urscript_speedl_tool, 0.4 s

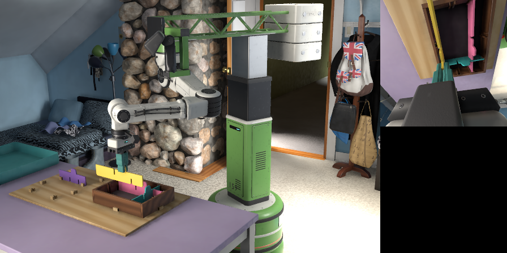R -266 616 1659, 0 100 -1, 58 1 81, 4. Base. Camera 1526, -1 27 96, 100 3 0

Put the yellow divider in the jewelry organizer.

speedl(in_tool([-0.024, 0.095, 0.059, 0.00, 0.00, 0.00]), a=5)
rq_move(254)
set_base([0.000, 0.000, 0.000])
